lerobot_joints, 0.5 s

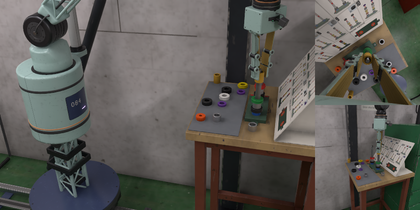R joints -11 44 79 0 58 39, 910 178 1057, -1 0 -100, -46 -89 0, 31. Torso joints 144. Base. Camera 1267 -1086 1653, -47 73 -49, 86 51 -5
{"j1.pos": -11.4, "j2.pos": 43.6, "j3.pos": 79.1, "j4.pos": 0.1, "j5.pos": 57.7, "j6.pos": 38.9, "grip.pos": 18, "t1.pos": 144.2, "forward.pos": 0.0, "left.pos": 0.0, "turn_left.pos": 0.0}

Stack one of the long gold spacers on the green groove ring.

{"j1.pos": -11.4, "j2.pos": 46.6, "j3.pos": 82.1, "j4.pos": 0.1, "j5.pos": 51.5, "j6.pos": 38.9, "grip.pos": 14, "t1.pos": 144.3, "forward.pos": 0.0, "left.pos": 0.0, "turn_left.pos": 0.0}
